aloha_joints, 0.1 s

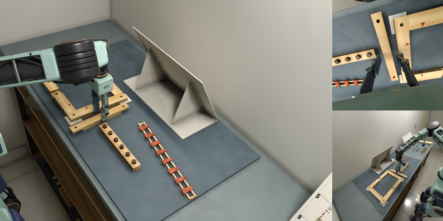R joints 48 69 66 115 101 -60 -123, 468 16 57, 0 0 -100, -4 100 0, 48. Torso joints 455. Base. Camera 11 -841 974, 50 54 -68, 79 -61 10
[0.830, 1.198, 1.145, 2.003, 1.763, -1.045, -2.143, 0.35, 0.455, 0.000, 0.000, 0.000]

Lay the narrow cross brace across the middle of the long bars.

[0.816, 1.219, 1.115, 1.996, 1.735, -1.025, -2.131, 0.35, 0.454, 0.000, 0.000, 0.000]
